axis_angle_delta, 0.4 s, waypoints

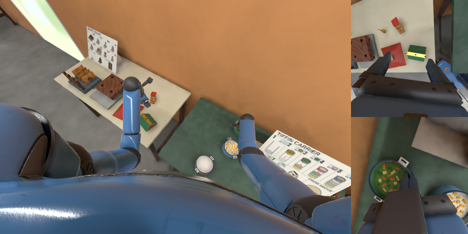R 554 -405 53, 4 -37 -93, -99 -12 0, 5. L 547 301 293, 35 7 -93, -64 -72 -29, 94. Base. Camera 95 13 965, 48 10 -87, 20 -98 0

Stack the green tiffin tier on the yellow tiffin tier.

right position: -0.1 0.1 1.1; gripper: 0.0
left position: 0.0 0.0 0.0
base: 0.0 0.0 0.0
